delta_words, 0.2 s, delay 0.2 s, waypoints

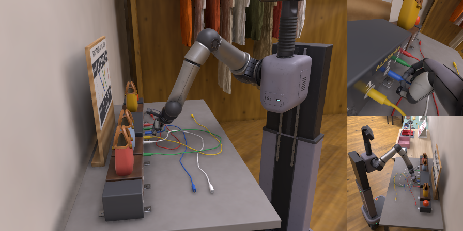R -115 529 1198, -46 89 -3, -7 0 100, 0, tips 14 30 90, 16 44 92, 6 36 54, -8 34 49. Base. Camera 562, -1 35 94, 100 4 0

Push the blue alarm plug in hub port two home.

R left 14 up 1 near 4 tipaway 0t502509496i502491495m500500499r500501499 B500500500
